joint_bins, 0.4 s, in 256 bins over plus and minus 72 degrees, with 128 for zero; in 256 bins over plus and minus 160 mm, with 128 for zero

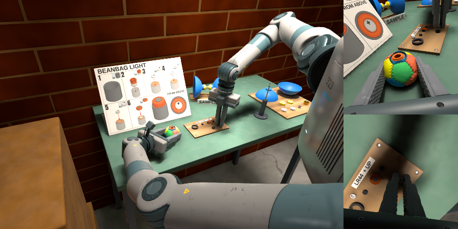R joints 26 94 -59 137 -113 66 -15, 307 -463 22, -1 0 -100, -90 43 0, 10. L joints 60 -9 -92 48 -34 51 -98, 511 -348 20, -40 -87 -31, -91 42 0, 56. Torso joints 792. Base. Camera 376 406 616, 16 -82 -55, -98 -20 2

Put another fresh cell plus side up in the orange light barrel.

129 129 129 128 129 129 128 17 128 128 128 128 128 128 128 109 128 128 128 128
